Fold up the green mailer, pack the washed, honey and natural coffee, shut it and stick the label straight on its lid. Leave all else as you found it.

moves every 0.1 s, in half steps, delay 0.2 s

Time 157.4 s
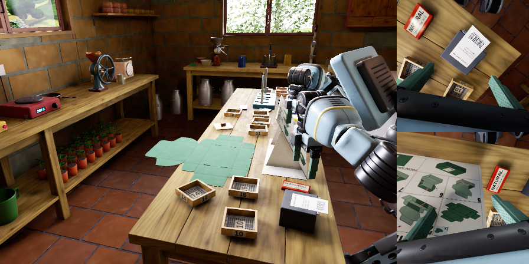C521 R602610533501600500507500400110e656575584 L585613449500600500506500400110e598574375

hold
R500496500 L500496500
R502488499e500490500 L500486500e495506503
R502476499e501478502 L503474501e492504506
R501464502e503464501 L503466501e495492507
R501456502e504456498 L502458499e499482507
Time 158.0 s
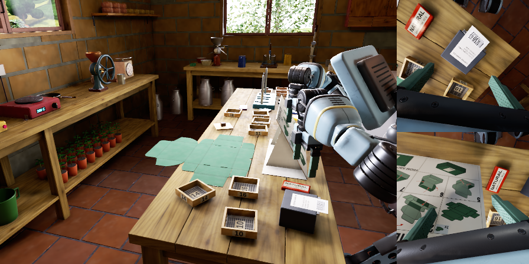C521 R602607532501600500507500400110e656573584 L585610450500600500505500400110e597574376

R500448500e505452496 L500448500e500478509
R499452498e505454496 L500452500e502476508
R500462500501500502500e505460497 L500462500e503476505
R500468500e504464500 L500468500e502476504
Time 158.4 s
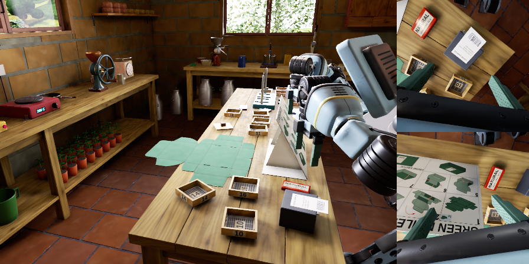C521 R602597533501600500507500400110e657563583 L585599450500600500506500400110e597570378

R500462500e504460498 L500464500e502474504
R500462500e504458498 L500462500499500503500e502472504
R500458500e504456498 L500456500e503470505
R500454500e505454496 L500454500500500500500e503468505
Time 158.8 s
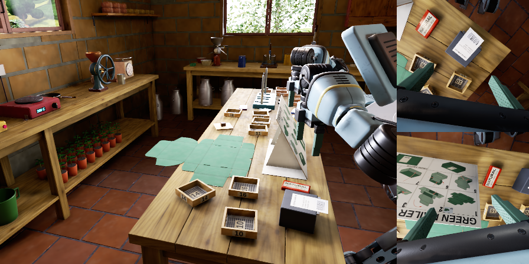C521 R603589533500600500507500400110e657554582 L585592449499600499506500400110e598564378

R500460500e504458498 L498462501e504470503
R500464500e504458498 L500464500e504470503
R500462500e504456498 L500460500e504468505
R499456498e505454497 L500456500e503468505
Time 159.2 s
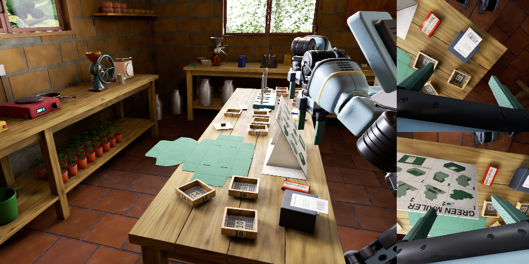C521 R603580533500600500507500400110e658545582 L585583449499600500506500400110e598557379

R499458498e504456498 L500458500e503470505
R500458500e504456498 L500460500e504468505
R500460500e505454497 L500462500e504468505
R500460500e505454497 L500462500e504472505
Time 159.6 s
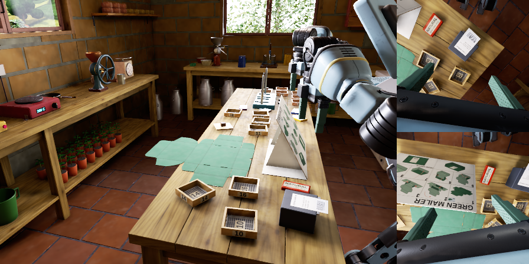C521 R603571533500600500507500400110e659535581 L585573450499600500505500400110e599550381

R500464500e504456498 L500464500e503474505
R498474501e503458501 L499472498e504478505
R498486501499500498500e501468502 L497486499499500498500e504486503
R497496499e498486501 L498498501e501498502
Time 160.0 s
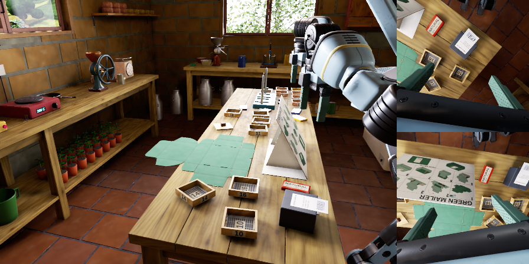C521 R602563533500600500507500400110e660525581 L585566449499600500506500400110e600545382

L498504501
hold
hold
hold
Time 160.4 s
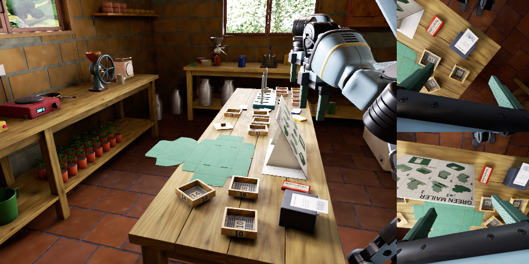C521 R602563533501600500507500400110e659523581 L585566449500600499506499400110e600545382

hold
B500501499
B500504498
B499506498
B499509497
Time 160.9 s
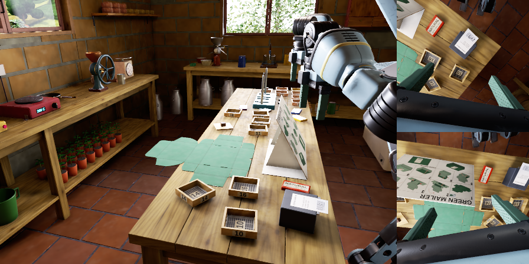C521 R602563533501600500507500400110e660523580 L585566450500600499505499400110e600544382

B499511495
B499513494
B499515493
B499518493
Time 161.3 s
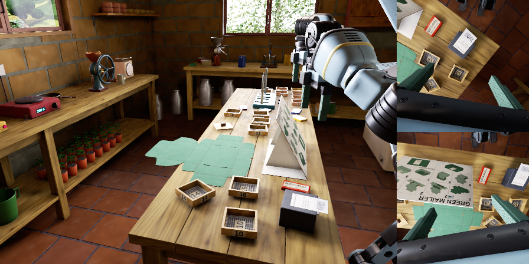C521 R604563529501600500505500400110e662523576 L586566447500600499504499400110e600544378

B499520492
B499522490
B498524489
R500500500 B498526489
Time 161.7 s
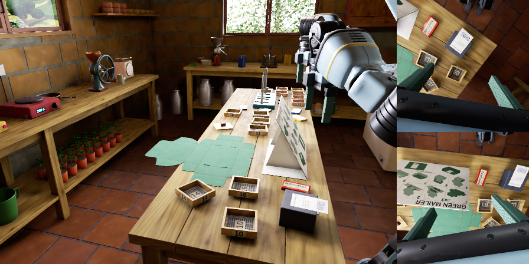C521 R607563524501600500503500400110e667523569 L587566441500600499502499400110e599544372

B498528488
B498529487
B498531487
B498533486
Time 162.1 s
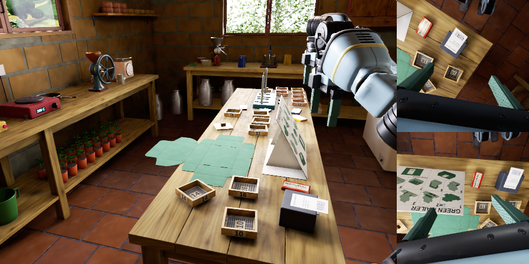C521 R611563515501600500499500400110e673524558 L588566434500600499498499400110e598544364

B498534485
B498535485
B497537484
B497538484
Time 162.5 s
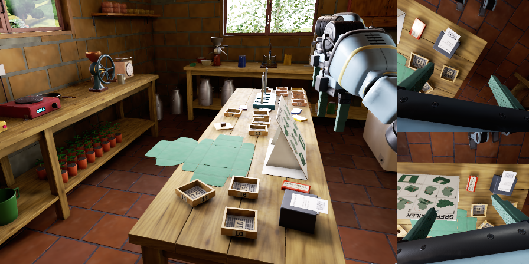C521 R616563504501600500495500400110e679524544 L589566424500600499494499400110e596544354

B498539483
B498539483
B497540483
B497540483
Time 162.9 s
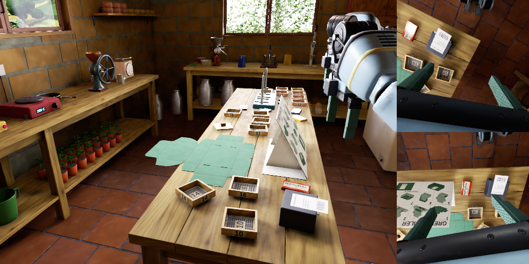C521 R621563492500600500490500400110e686524528 L590566413500600499489499401110e594544342

B498540482
B498541482
B497541482
B497541483
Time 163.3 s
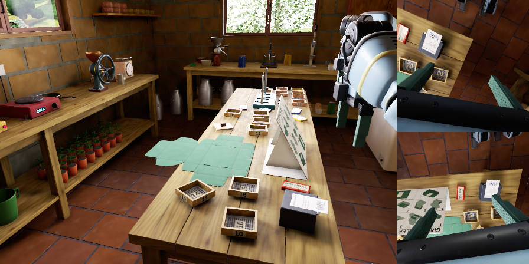C521 R625563478500600500485500401110e692524511 L591566401500600499484499401110e590544330

B497541483
B498540483
B498539483
B498539483
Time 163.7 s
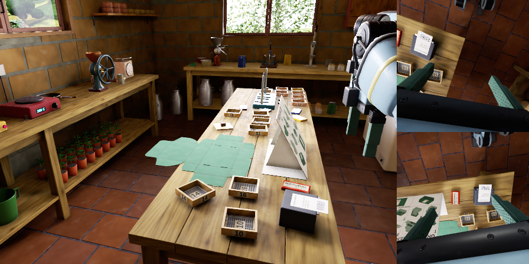C521 R629563464500600500480500402110e697524493 L590566388500600499479499402110e586544318

B497538483
B497537484
B498536484
B498535485
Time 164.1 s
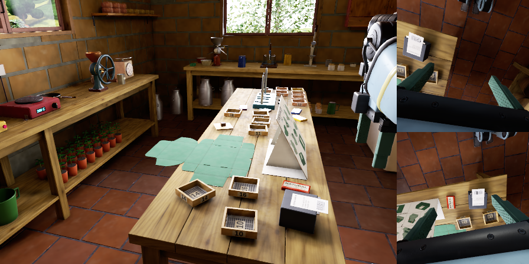C521 R632563451500600500475500403110e702524477 L589566377500600499474499403110e582544307

B498533486
B498531487
B498530487
B498529487
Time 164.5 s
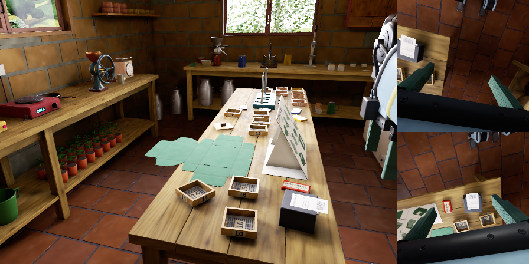C521 R633563439500600500471500404110e705524462 L588566367500600499470499405110e578544298

B498527488
B498525489
B498523490
B499521491
